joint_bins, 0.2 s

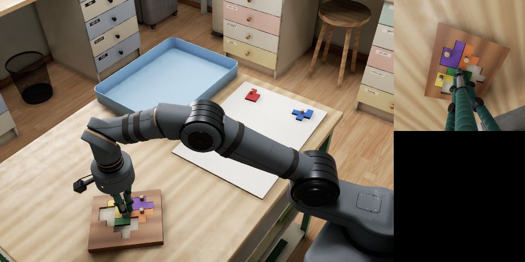R joints -13 -18 53 57 -26 84 82, 626 279 37, 0 -2 -100, -97 -26 0, 10. Torso joints 653. Camera 24 652 957, 48 -55 -68, -78 -62 -5

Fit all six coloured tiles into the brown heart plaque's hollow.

128 128 128 128 128 128 128 41 128
